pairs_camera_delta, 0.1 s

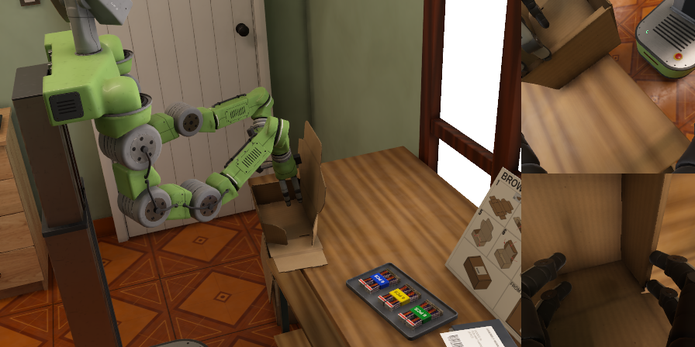R 94 46 2031, 21 66 72, -16 -71 69, 89, tips 19 -53 147, 18 52 147, -18 53 147, -18 -52 147. L 18 -5 2161, 8 97 -23, -84 19 51, 126, tips 19 101 127, 18 -102 129, -18 -103 129, -18 102 129. Base. Camera 1842, -8 -88 -46

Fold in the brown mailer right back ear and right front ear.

R: position x=+1 y=+19 z=+4 rotation rx=-3.6 ry=+0.4 rz=-0.2 grip=-15 thumb thumb_x=+0 thumb_y=+0 thumb_z=+0 index index_x=+0 index_y=-30 index_z=+1 middle middle_x=+0 middle_y=+0 middle_z=+0 ring ring_x=+0 ring_y=+0 ring_z=+0 | L: position x=+5 y=+6 z=+3 rotation rx=-6.7 ry=-6.0 rz=+1.9 thumb thumb_x=+0 thumb_y=-1 thumb_z=+1 index index_x=+0 index_y=-1 index_z=-1 middle middle_x=+0 middle_y=+0 middle_z=+0 ring ring_x=+0 ring_y=+0 ring_z=+0 | base forward=+0 left=+0 turn_left=+0.0
